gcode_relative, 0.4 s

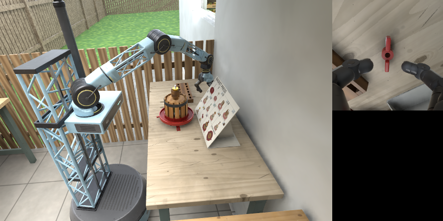R 731 564 55, 2 -2 -100, 89 -45 3, 51, tips 0 -38 161, 30 125 157, 0 36 162, -30 125 157. Base. Camera 641 -891 829, -14 83 -54, 99 12 -6

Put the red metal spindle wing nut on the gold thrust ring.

G91 G1 X2.3 Y0.5 Z-40.5 A0.4 B0.1 C0.0 S40.1
M100 (thumb) 0.0 1.0 0.0
M100 (middle) 0.0 -5.8 0.4
